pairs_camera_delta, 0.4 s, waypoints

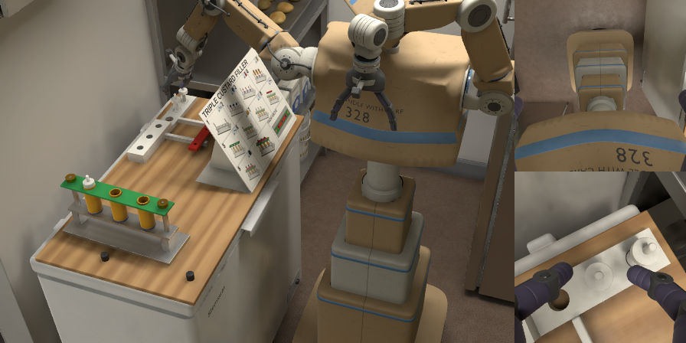R -290 -290 2417, -30 39 87, 79 -42 46, 45, tips 0 -31 146, 0 30 146. L 255 -123 1660, 5 78 63, -93 -19 31, 126, tips 0 75 146, 0 -74 147. Base. Camera 1390, -5 -78 -63

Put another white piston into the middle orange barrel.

R: position x=+3 y=+34 z=+25 rotation rx=+0.0 ry=-0.1 rz=+0.0 grip=+1 thumb thumb_x=+0 thumb_y=+0 thumb_z=+0 index index_x=+0 index_y=+0 index_z=+0 | L: rotation rx=+0.1 ry=+0.0 rz=+0.0 | base forward=+0 left=+0 turn_left=+0.0
